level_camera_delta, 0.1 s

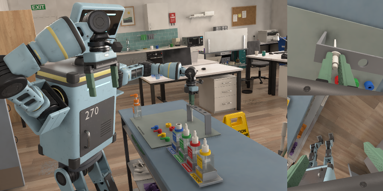R -143 180 826, 0 100 0, -49 0 -87, 110. L 279 515 1666, -1 100 0, 28 0 -96, 11. Base. Camera 1515, -2 25 97, 100 9 0

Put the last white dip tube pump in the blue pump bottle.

L500493500500500500489 B500500500
